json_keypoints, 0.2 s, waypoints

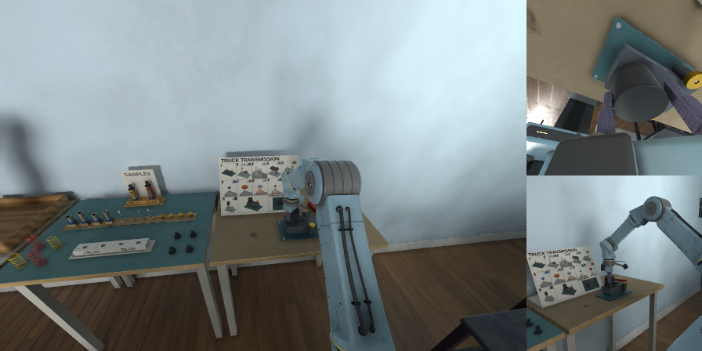R 642 -11 901, 0 0 -100, 65 -76 0, 63. Camera 30 174 1487, 86 -10 -51, -11 -99 0
{"arm": {"points": [641.2, -11.0, 1021.2, 614.9, 20.4, 901.1, 668.5, -42.9, 901.4]}}

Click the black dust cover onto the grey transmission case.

{"arm": {"points": [638.4, -8.1, 1033.2, 609.8, 26.8, 913.2, 667.1, -42.5, 913.2]}}
